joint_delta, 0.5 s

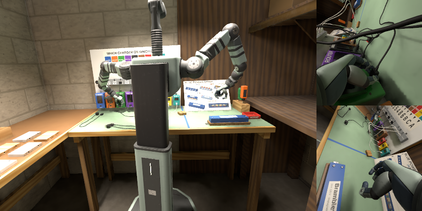R joints 152 36 -46 117 -37 -34 -104, 333 -379 173, 0 0 -100, 42 91 0, 14, tips 14 21 90, 14 58 91, 5 37 62, -9 33 55. L joints 113 60 -15 64 -46 -45 -111, 425 523 73, 29 10 -95, -25 97 2, 15, tips 14 -25 104, 20 -54 106, 6 -53 105, -8 -36 47. Torso joints 830. Base. Camera -887 -302 447, 92 30 -25, 30 -95 -5

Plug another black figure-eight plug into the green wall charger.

R500500500500500500500501t500499500i500499500m500500500r500500500 L504497496505499507498502t500501500i500499500m500499500r500501500 B500500500
